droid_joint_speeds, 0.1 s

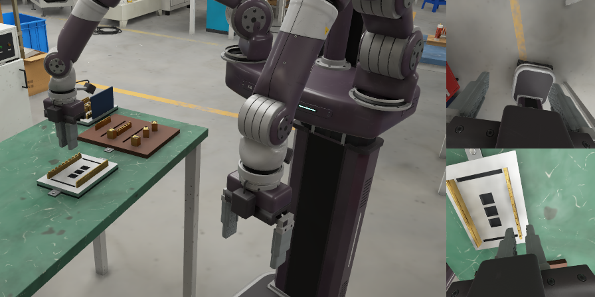R joints 37 53 28 65 0 33 -57, 436 -471 877, 0 0 -100, 34 -94 0, 18. L joints 2 37 21 90 0 32 -2, 484 205 967, 0 0 -100, 0 -100 0, 94. Torso joints 799. Base. Camera 980 567 1459, -66 -59 -46, -68 73 5

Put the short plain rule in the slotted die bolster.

[0.44, -0.21, 0.12, 0.24, -0.01, -0.15, -0.43, 0.80, 0.00, 0.01, 0.00, -0.01, 0.00, 0.00, -0.01, 0.00, 0.000, 0.000, 0.000, 0.00]
